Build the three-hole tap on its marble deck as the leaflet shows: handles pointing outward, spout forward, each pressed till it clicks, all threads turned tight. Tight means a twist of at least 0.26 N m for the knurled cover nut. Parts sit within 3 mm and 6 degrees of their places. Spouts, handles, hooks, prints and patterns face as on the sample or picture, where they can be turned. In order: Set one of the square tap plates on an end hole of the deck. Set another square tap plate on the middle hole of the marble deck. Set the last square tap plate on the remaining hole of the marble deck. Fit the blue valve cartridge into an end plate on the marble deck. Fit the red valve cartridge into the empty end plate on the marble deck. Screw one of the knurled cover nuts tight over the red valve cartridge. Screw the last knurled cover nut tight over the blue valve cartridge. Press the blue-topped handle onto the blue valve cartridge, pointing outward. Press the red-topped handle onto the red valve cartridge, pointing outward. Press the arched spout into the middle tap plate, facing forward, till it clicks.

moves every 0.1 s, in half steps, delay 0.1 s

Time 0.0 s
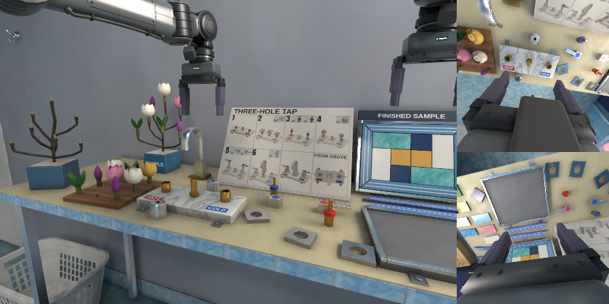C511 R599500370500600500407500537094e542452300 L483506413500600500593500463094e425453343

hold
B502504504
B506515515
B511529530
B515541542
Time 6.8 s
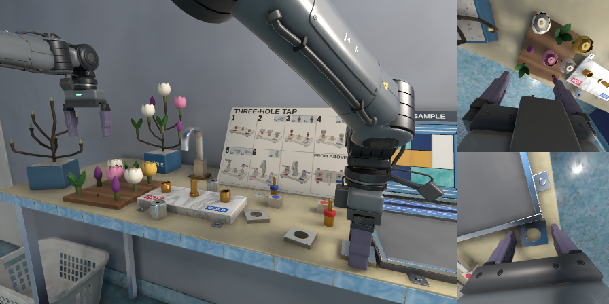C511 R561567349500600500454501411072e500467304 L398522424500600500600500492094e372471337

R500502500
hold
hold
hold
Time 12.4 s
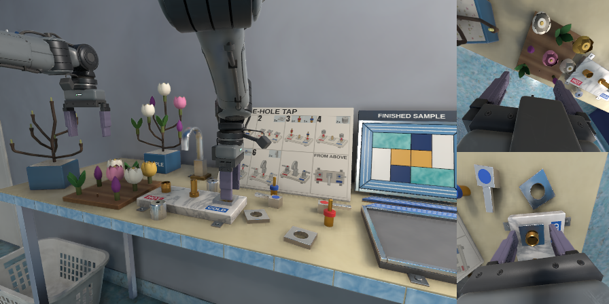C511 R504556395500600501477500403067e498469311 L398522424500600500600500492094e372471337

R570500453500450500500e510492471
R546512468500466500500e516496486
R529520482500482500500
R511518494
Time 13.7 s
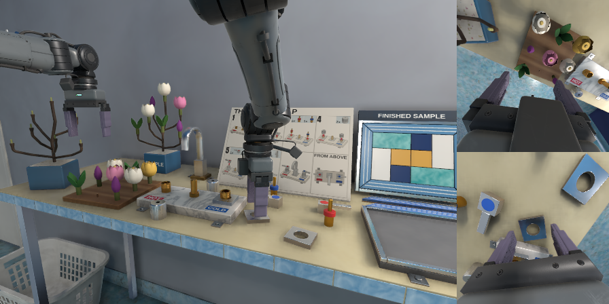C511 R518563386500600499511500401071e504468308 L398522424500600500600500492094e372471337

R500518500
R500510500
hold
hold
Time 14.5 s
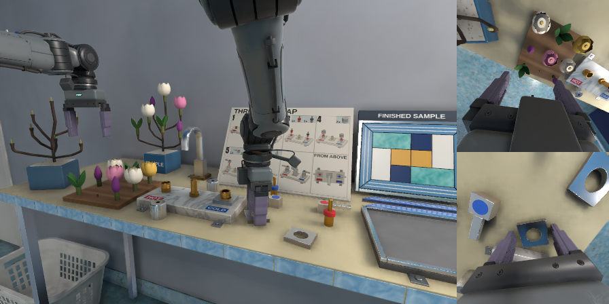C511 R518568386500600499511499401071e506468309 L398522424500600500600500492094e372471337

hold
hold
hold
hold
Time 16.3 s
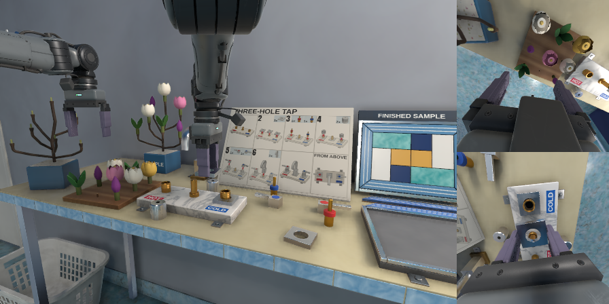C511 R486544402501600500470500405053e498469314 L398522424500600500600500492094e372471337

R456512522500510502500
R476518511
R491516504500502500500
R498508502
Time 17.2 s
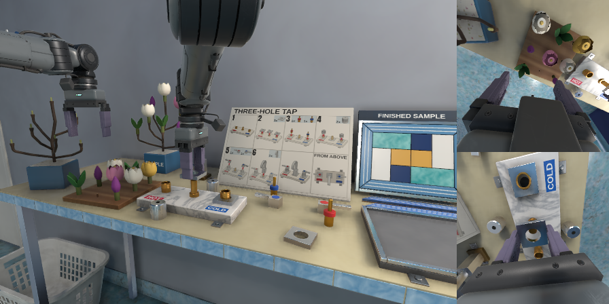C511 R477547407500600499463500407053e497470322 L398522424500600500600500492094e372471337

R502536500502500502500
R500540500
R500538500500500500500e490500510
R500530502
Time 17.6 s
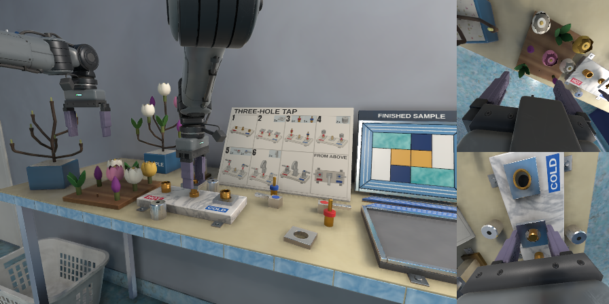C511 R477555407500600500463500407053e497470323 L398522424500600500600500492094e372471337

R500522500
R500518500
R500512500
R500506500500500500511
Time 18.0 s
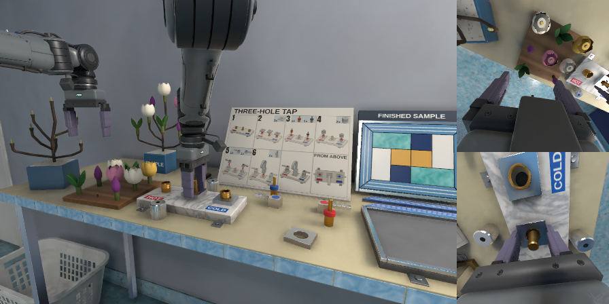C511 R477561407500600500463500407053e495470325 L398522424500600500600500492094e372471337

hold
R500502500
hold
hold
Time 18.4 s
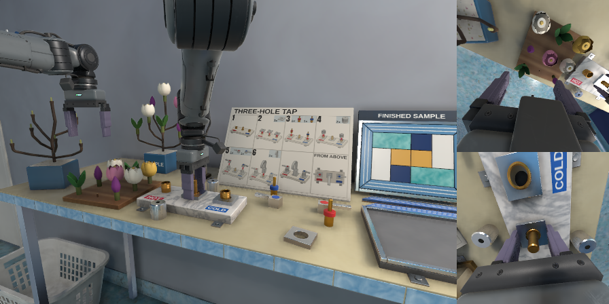C511 R477561407500600500463500407053e495470326 L398522424500600500600500492094e372470337

hold
hold
hold
R502482498
R509464492500502500507
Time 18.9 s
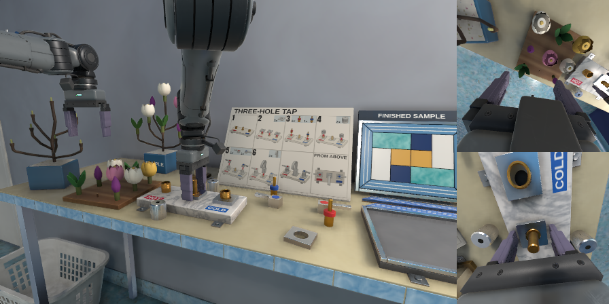C511 R477562407500600500463500407064e495470326 L398522424500600500600500492094e372471337

R535460474500504500500
R564466454500506500500
R585480437500508500500
R594490431500510500500
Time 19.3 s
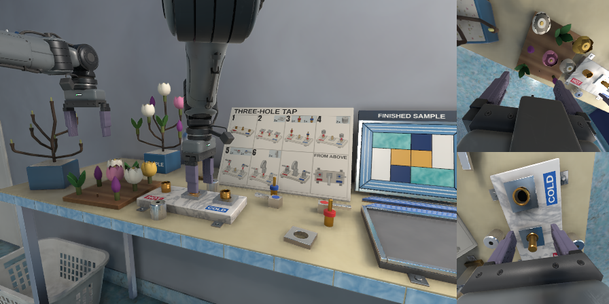C511 R484554401500600500461500408071e497470316 L398522424500600500600500492094e372471337

R596496431500512500500
R596500431500510500500
R596500431500508500500
R598500430500508500500
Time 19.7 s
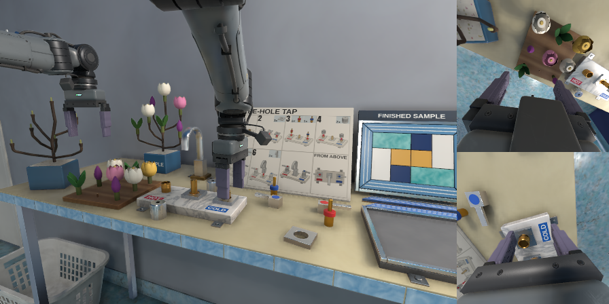C511 R505552386500600500454500411071e494466302 L398522424500600500600500492094e372471337

R598502430500510498500e462492484
R594504433500512498500e467496497
R583508439500510500500
R573514448500508500500
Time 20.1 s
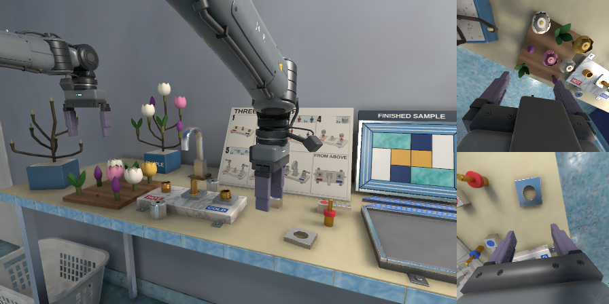C511 R526553371500600500447500415071e486465298 L398522424500600500600500492094e372471337

R550522465
R528526480
R512520491
R503510497
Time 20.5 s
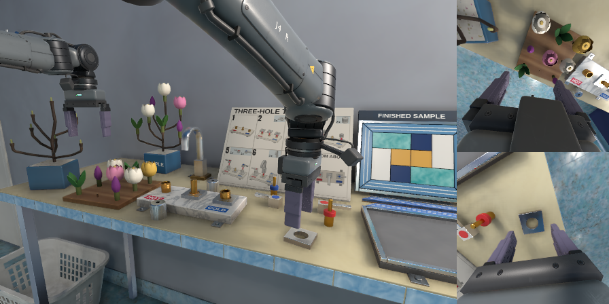C511 R538557362499600501444500417071e487465300 L398522424500600500600500492094e372471337

R500504500
hold
hold
R500512502
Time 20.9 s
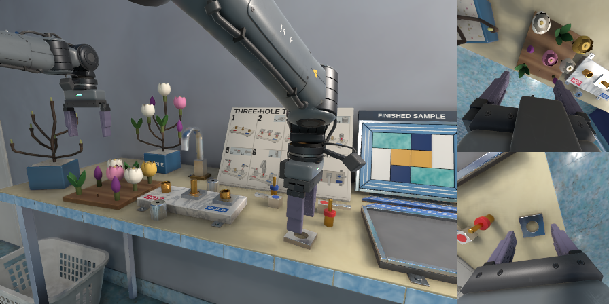C511 R538559362500600500444500417071e488465300 L398522424500600500600500492094e372471337

R500522502498502500500
R500530502
R500534502
R500530498
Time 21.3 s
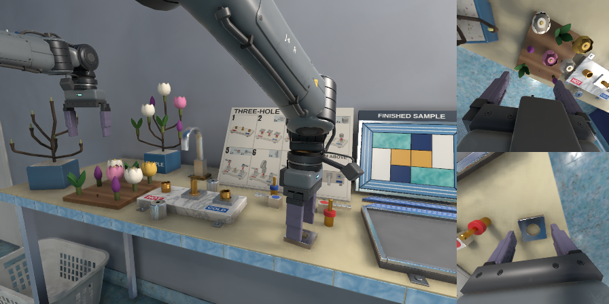C511 R539564362499600500443499418071e490466301 L398522424500600500600500492094e372471337

R500520498
hold
hold
R500500500500500498470
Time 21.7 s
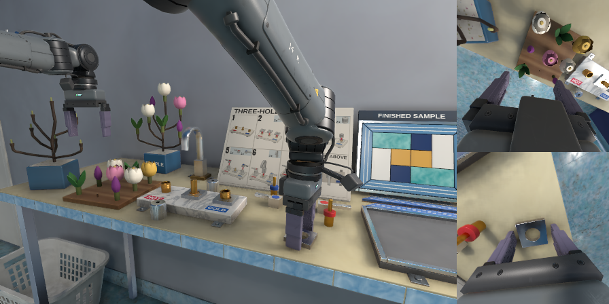C511 R539568362500600500443499418071e493466301 L398522424500600500600500492094e372471337

hold
hold
hold
hold
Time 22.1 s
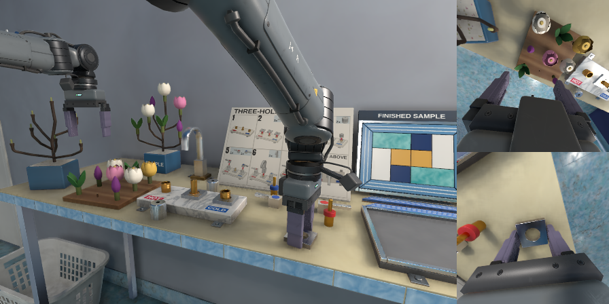C511 R539568362500600499443500418054e493466301 L398522424500600500600500492094e372471337

hold
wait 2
R500486502
R495470505
R475460516500498500500
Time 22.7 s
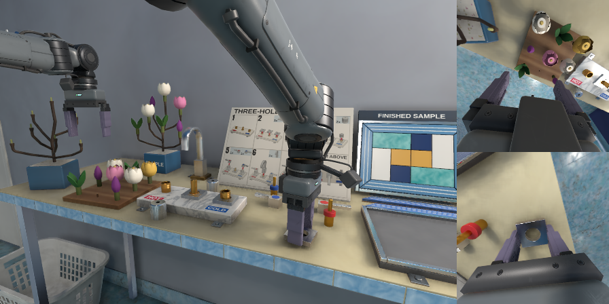C511 R538565362500600499443500418053e493466301 L398522424500600500600500492094e372471337

R449456531
R426460548500494502500
R416468555500490500500
R410474558500492500500
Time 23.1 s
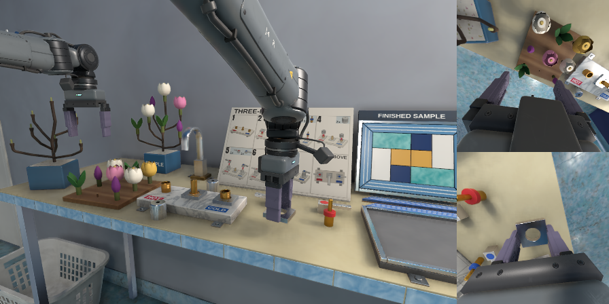C511 R526557370500600500446500416053e488465298 L398522424500600500600500492094e372471337

R407478561500494500500
R405478563500494502500
R407478561500492502500
R407478561500494500500
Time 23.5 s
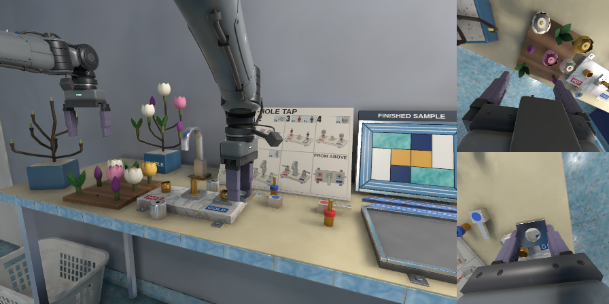C511 R505551384500600500451500413053e493465299 L398522424500600500600500492094e372471337

R407478561500494500500
R407478561500494502500
R407478561500494502500
R406480559500494500500
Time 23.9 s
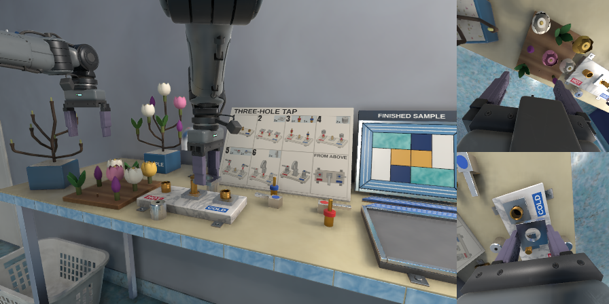C511 R485547397500600500455500411053e498468309 L398522424500600500600500492094e372471337

R407480561500492500500
R412488557500492500500
R419498552500492502500
R431516543500494502500
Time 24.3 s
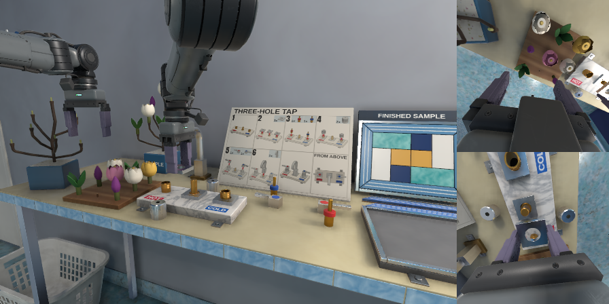C511 R465544410501600499460500408053e496470325 L398522424500600500600500492094e372471337

R448532534500496500500
R469536519e474496532
R487532507
R496522501
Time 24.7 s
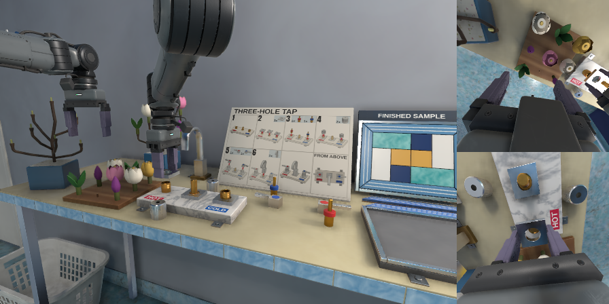C511 R455550416500600499462499407053e490470336 L398522424500600500600500492094e372470337

R500510502
R500502502
hold
hold
R500508500500498502500
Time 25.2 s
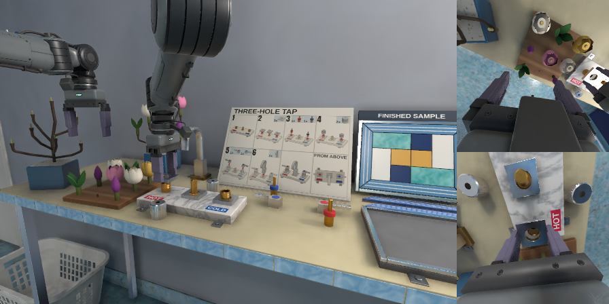C511 R455553416500600499462500407053e489470337 L398522424500600500600500492094e372470337

R498518498
R498522498
R500524502502500500500
R500526502
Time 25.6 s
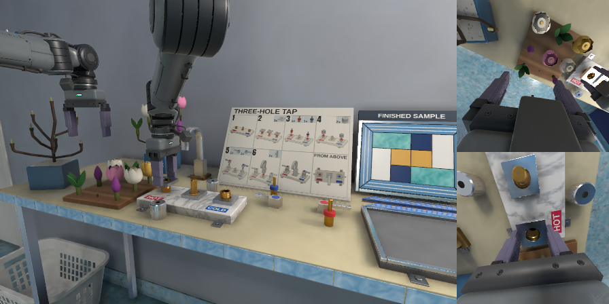C511 R454556416499600499463499407053e488470338 L398522424500600500600500492094e372470337

R500528500
R500520500
R500510500500500500511
R500504502
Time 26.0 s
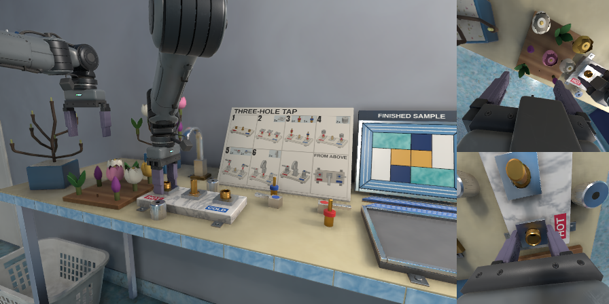C511 R455561416500600500463500407053e487469340 L398522424500600500600500492094e372470337

R500504500
hold
hold
hold
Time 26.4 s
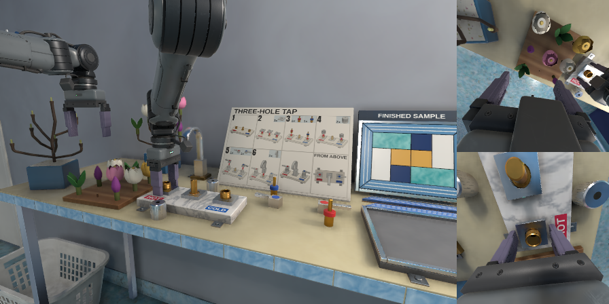C511 R455562416500600500463500407064e487469340 L398522424500600500600500492094e372470337

hold
hold
R500482500
R506464501500500500462
R529450502500502500500
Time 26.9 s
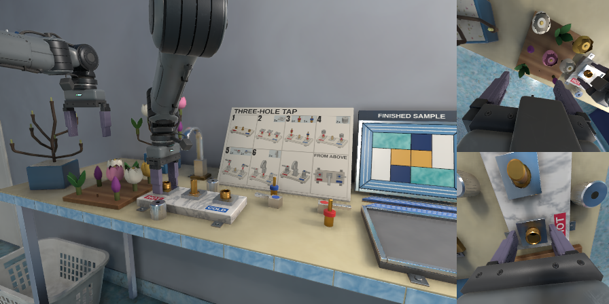C511 R455559416500600500463500407064e487469339 L398522424500600500600500492094e372470337

R558446502500504500500
R584456503500506500500
R603470503498508498500
R611482505498508498500
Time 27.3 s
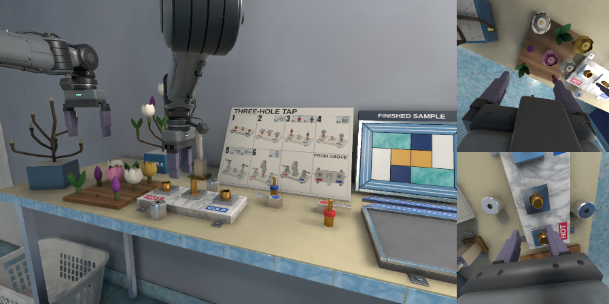C511 R469549416500600500460500408045e492470333 L398522424500600500600500492094e372470337

R614486507500508500500
R615490504500506500500
R613490505500506500500
R614490507500506500500
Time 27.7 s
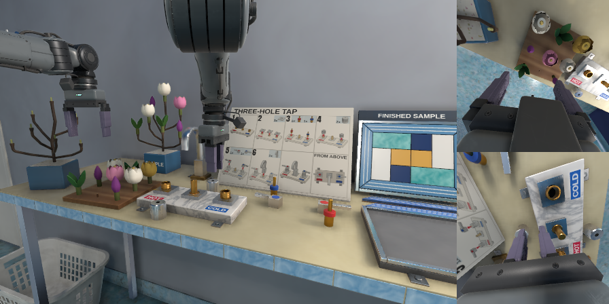C511 R494546418499600500455500411026e495470330 L398522424500600500600500492094e372470337

R614490507500506498500
R611492505500508498500
R609494503500508500500
R597500504500506500500
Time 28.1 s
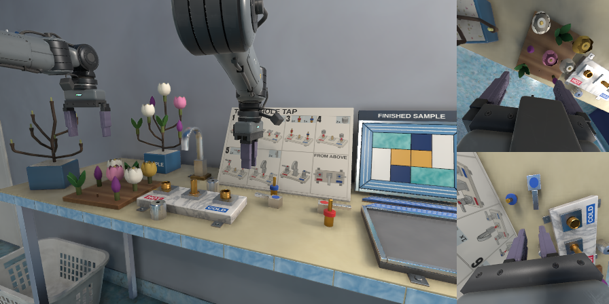C511 R519544419500600500450499413026e498470332 L398522424500600500600500492094e372470337

R580510503
R554518503502502498500
R531522502
R512518499500502500500
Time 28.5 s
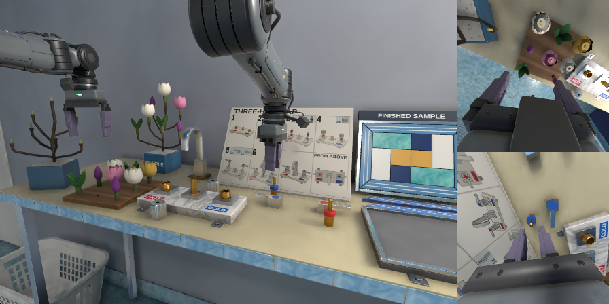C511 R534547419500600500448500414026e502470338 L398522424500600500600500492094e372470337

R504510499
hold
hold
hold
R500512500e497500503
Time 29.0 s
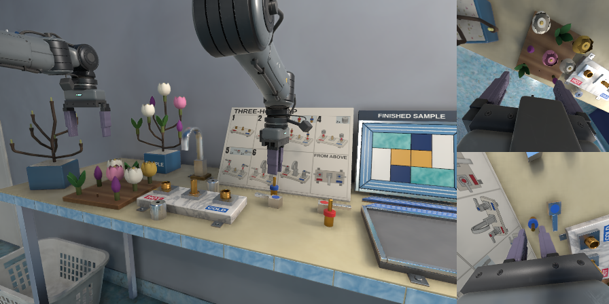C511 R535549419500600500448500415026e504469339 L398522424500600500600500492094e372470337

R500526500e499500504
R498534498e506498507
R502536500e508498509
R502530500
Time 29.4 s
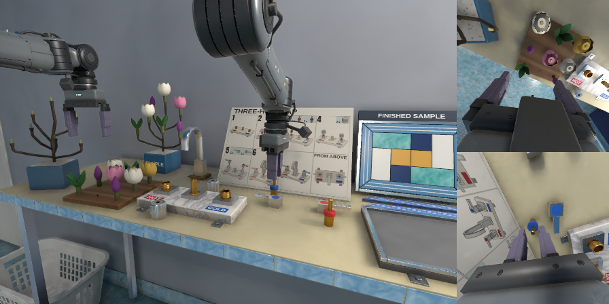C511 R535554419500600500448500415026e504469340 L398522424500600500600500492094e372471337

R500522500
R500512500
hold
hold
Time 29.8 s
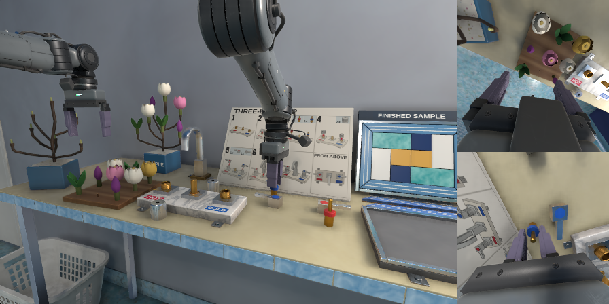C511 R535559419500600500448500415026e505469341 L398522424500600500600500492094e372471337

R500498500500500500473
hold
hold
R500502500
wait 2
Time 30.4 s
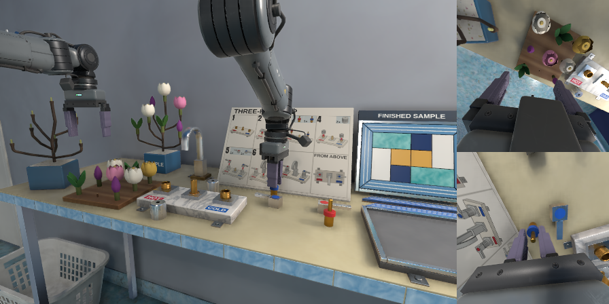C511 R535559419500600500448500415018e505469341 L398522424500600500600500492094e372471337

hold
hold
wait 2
R498484498
R491470496
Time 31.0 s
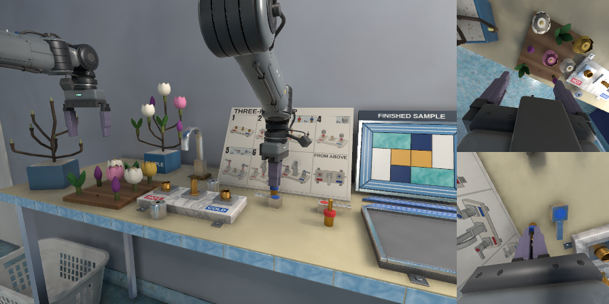C511 R535558419500600500448500415008e505469342 L398522424500600500600500492094e372471337

R470464484
R447460470
R425458457
R416458450
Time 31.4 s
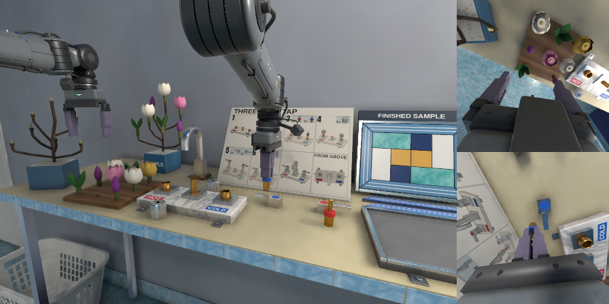C511 R527550415500600500448500415008e500470334 L398522424500600500600500492094e372471337

R412462449
R412466449500500500500
R421476453
R434488461
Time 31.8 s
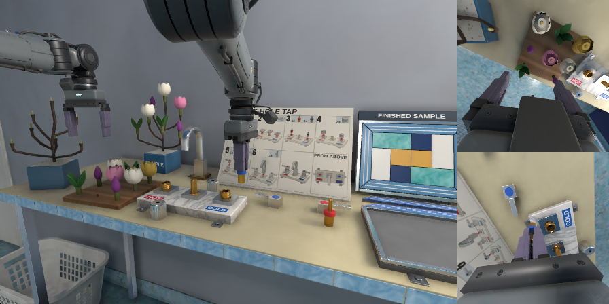C511 R507542403500600500448500415008e494470317 L398522424500600500600500492094e372471337

R456504475
R475514487
R491514496
R498508498
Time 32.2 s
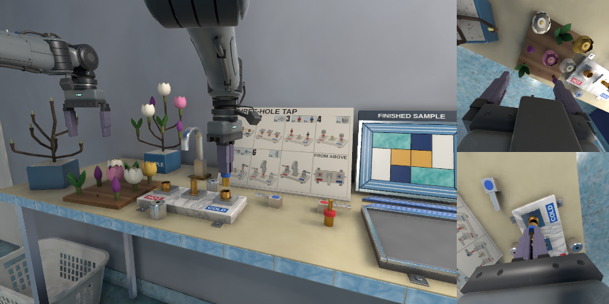C511 R499543398500600500448500415008e495469310 L398522424500600500600500492094e372471337

hold
hold
hold
R500508500
R500516500
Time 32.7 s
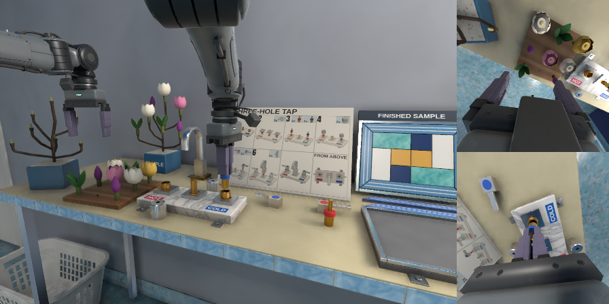C511 R499544398500600500448500415008e495469310 L398522424500600500600500492094e372471337

R500516500
R500516500
R502520498
R499524494
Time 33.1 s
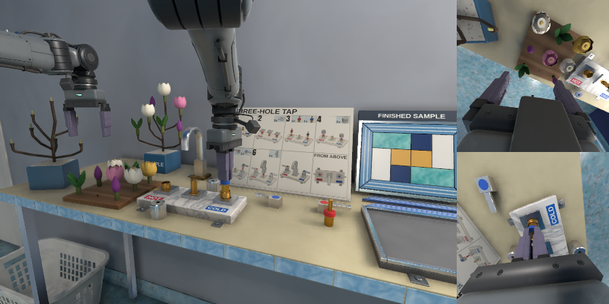C511 R499548398500600500448500415008e495469311 L398522424500600500600500492094e372471337

R499526494
R501524494
R499522494
R498522492
